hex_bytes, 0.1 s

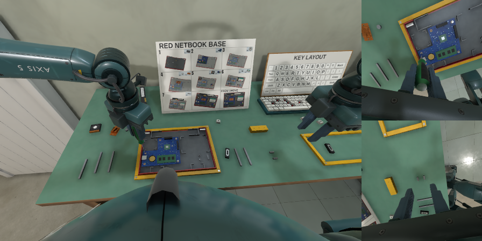R 366 324 249, 0 100 0, 9 0 -100, 34. L -130 345 259, 0 100 0, 87 0 -49, 22. Base. Head -5 48. Camera 1299, 0 74 67, 100 0 0

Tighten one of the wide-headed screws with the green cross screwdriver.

800800800800800800B098037F58007F4811AE9FFF800800800800800
